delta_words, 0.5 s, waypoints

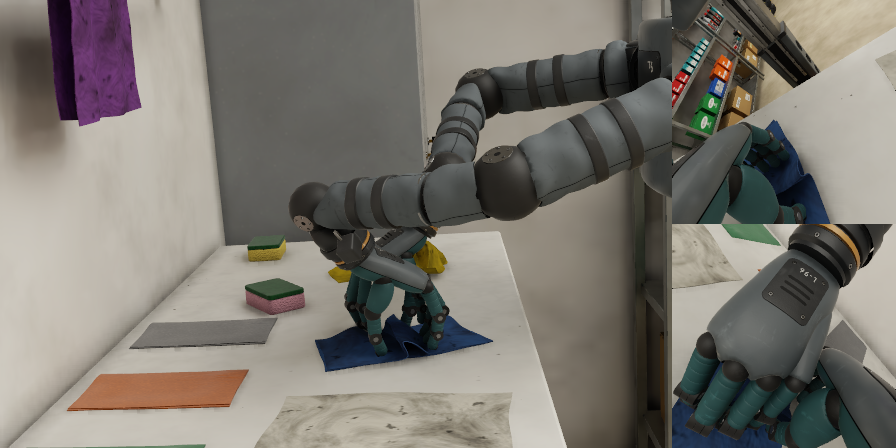R 42 381 1193, 0 100 1, -97 1 -24, 31, tips 15 24 124, 21 69 125, 4 69 125, -13 70 122, -28 72 110. L 61 385 1119, 0 100 9, -98 2 -22, 52, tips 15 -13 124, 21 -81 126, 4 -80 125, -13 -81 122, -28 -83 109. Camera 401, -2 19 98, 100 8 0

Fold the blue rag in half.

R left 1 down 7 tipnear 1 tipleft 1 open 4t501498500i500502500m500502500r500502500l500502500 L down 5 tipaway 0 open 1t500500501i500500500m500500500l500500500
